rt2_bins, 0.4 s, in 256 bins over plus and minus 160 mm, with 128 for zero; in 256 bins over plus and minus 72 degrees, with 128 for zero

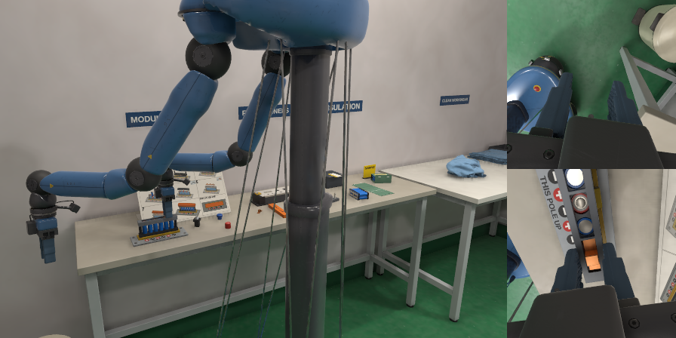R 521 -86 94, 0 0 -100, 81 -58 0, 25. L 551 415 132, -6 10 -99, 91 -39 -9, 40. Base. Camera -446 994 645, 45 -86 -25, -89 -46 -1

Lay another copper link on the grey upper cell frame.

0 118 114 142 128 128 122 166 128 128 128 128 128 128 145 128 128 128
